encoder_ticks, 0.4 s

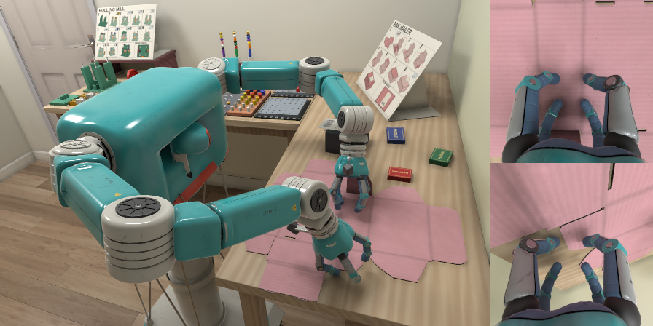R joints 89 49 -88 94 79 -54 36, 564 -128 25, 36 23 -90, 76 49 43, 49, tips 0 -31 123, 31 0 123, 0 31 123, -31 0 123. L joints 82 41 -74 85 97 -65 107, 522 69 22, 4 -37 -93, -66 -71 26, 48, tips 0 32 123, 31 0 123, 0 -30 122, -30 0 122. Torso joints 380. Base. Camera 647 -653 609, -42 74 -52, 90 43 -11
3060,2603,1050,3122,2950,1432,2463,49,0,-31,123,31,0,123,0,31,123,-31,0,123,2977,2513,1203,3012,3152,1307,3265,48,0,32,123,31,0,123,0,-30,122,-30,0,122,380,0,0,2048

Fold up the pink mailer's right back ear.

3064,2582,1053,3110,2949,1425,2472,49,0,-32,123,31,0,124,0,32,123,-32,0,123,2960,2505,1197,3001,3151,1318,3250,58,0,32,124,31,0,123,0,-40,127,-40,0,126,380,0,0,2048
